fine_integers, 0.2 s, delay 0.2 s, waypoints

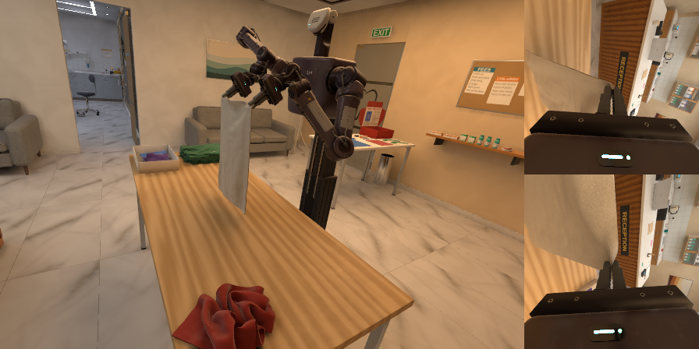R 483 -135 1317, 79 0 -61, 61 0 79, 4. L 484 122 1318, 79 0 -61, 61 0 79, 4. Base. Camera 990 986 1423, -52 -77 -36, -84 52 11
48261,-13464,131699,16718,16807,8210,378,48413,12177,131818,16784,16764,8202,380,0,0,0

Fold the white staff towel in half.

48251,-13318,131764,16767,16826,8162,0,48397,12305,131784,16780,16720,8214,114,-469,-6377,-282
